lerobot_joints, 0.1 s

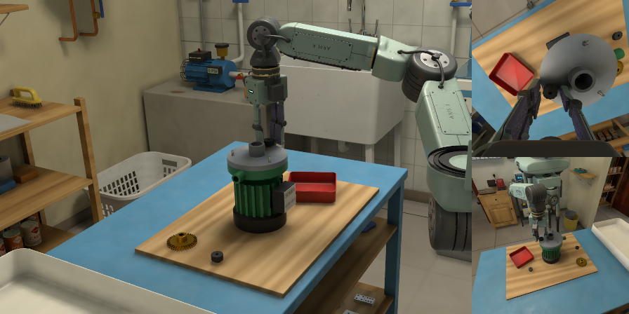R joints 75 116 -80 83 -65 102 44, 689 -259 207, 0 0 -100, 53 85 0, 35. Torso joints 582. Base. Camera 170 943 676, 42 -83 -37, -90 -43 -6
{"j1.pos": 75.4, "j2.pos": 116.1, "j3.pos": -80.3, "j4.pos": 82.6, "j5.pos": -64.9, "j6.pos": 101.9, "j7.pos": 44.5, "grip.pos": 30, "t1.pos": 582.0, "forward.pos": 0.0, "left.pos": 0.0, "turn_left.pos": 0.0}

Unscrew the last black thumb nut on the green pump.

{"j1.pos": 75.5, "j2.pos": 116.3, "j3.pos": -80.6, "j4.pos": 82.7, "j5.pos": -64.6, "j6.pos": 101.6, "j7.pos": 74.4, "grip.pos": 30, "t1.pos": 582.3, "forward.pos": -0.1, "left.pos": -0.2, "turn_left.pos": 0.0}
